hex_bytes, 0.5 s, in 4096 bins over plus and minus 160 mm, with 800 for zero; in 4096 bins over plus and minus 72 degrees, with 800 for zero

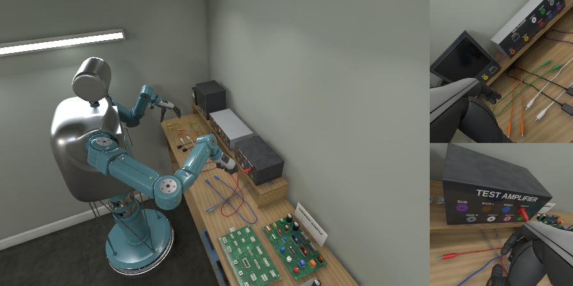R 22 795 776, -11 96 27, 91 21 -35, 12, tips 17 28 106, 17 66 108, 6 44 74. L -314 757 1217, 0 100 0, -92 0 -40, 96, tips 15 12 123, 21 -106 124, 4 -106 125. Base. Camera 1743, -2 62 78, 100 4 0

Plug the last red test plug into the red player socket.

A3C7EBC967D57773F1E08800800800800800800800800800800800800800800800000800800800800800800800800800800800800
